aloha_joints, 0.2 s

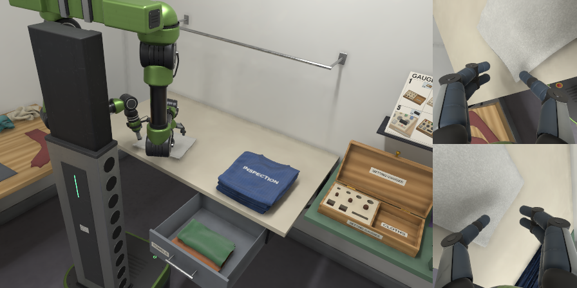R joints -24 -9 107 10 -90 57, 460 -91 904, 58 -18 -80, 62 -54 57, 50, tips 0 -35 145, 12 33 147, -12 33 147. L joints -28 -20 116 9 -87 64, 388 106 904, 57 20 -80, -59 -57 -57, 50, tips 0 34 145, 12 -33 146, -12 -33 146. Torso joints 748. Base. Camera -904 -853 1854, 79 30 -53, 41 -91 8
[-0.497, -0.348, 2.020, 0.157, -1.518, 1.116, 0.39, 0.000, 0.034, 0.145, 0.012, -0.033, 0.146, -0.012, -0.033, 0.146, -0.422, -0.158, 1.863, 0.171, -1.579, 0.998, 0.40, 0.000, -0.035, 0.145, 0.012, 0.033, 0.147, -0.012, 0.033, 0.147, 0.748, 0.000, 0.000, 0.000]

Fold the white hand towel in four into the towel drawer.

[-0.465, -0.293, 2.006, 0.243, -1.554, 1.263, 0.40, 0.000, 0.034, 0.145, 0.012, -0.033, 0.146, -0.012, -0.033, 0.146, -0.389, -0.048, 1.782, 0.260, -1.623, 1.140, 0.40, 0.000, -0.034, 0.145, 0.012, 0.033, 0.147, -0.012, 0.033, 0.147, 0.748, 0.000, 0.000, 0.000]
